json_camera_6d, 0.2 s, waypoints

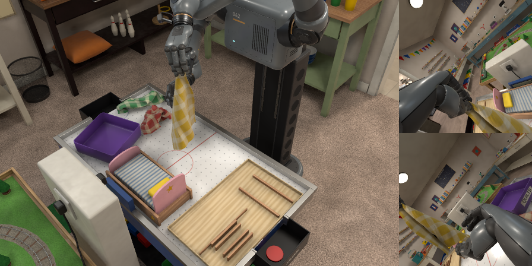R -69 -134 1409, 31 65 -70, -95 25 -19, 39, tips 17 19 124, 26 75 125, 6 75 125, -15 73 121. L -65 -192 1138, 15 91 40, 28 -42 86, 0, tips 16 -38 124, 24 -50 125, 6 -47 125, -13 -47 121. Base. Camera 1070, -4 -72 -69
{"right": {"position": [-0.069, -0.134, 1.409], "rotation": [-0.050, -0.721, -0.691, -0.949, 0.250, -0.193], "gripper": 0.039, "thumb": [0.017, 0.019, 0.124], "index": [0.026, 0.075, 0.125], "middle": [0.006, 0.075, 0.125], "ring": [-0.015, 0.073, 0.121]}, "left": {"position": [-0.065, -0.192, 1.138], "rotation": [-0.948, 0.017, 0.319, 0.282, -0.423, 0.861], "gripper": 0.000, "thumb": [0.016, -0.038, 0.124], "index": [0.024, -0.050, 0.125], "middle": [0.006, -0.047, 0.125], "ring": [-0.013, -0.047, 0.121]}, "base": [0.000, 0.000, 0.000]}

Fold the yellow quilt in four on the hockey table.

{"right": {"position": [-0.058, -0.128, 1.403], "rotation": [-0.049, -0.722, -0.690, -0.969, 0.201, -0.141], "gripper": 0.034, "thumb": [0.017, 0.023, 0.123], "index": [0.026, 0.072, 0.124], "middle": [0.006, 0.073, 0.124], "ring": [-0.015, 0.071, 0.121]}, "left": {"position": [-0.065, -0.192, 1.137], "rotation": [-0.948, 0.017, 0.318, 0.282, -0.422, 0.861], "gripper": 0.000, "thumb": [0.020, -0.063, 0.113], "index": [0.023, -0.035, 0.118], "middle": [0.006, -0.040, 0.121], "ring": [-0.013, -0.047, 0.121]}, "base": [0.000, 0.000, 0.000]}
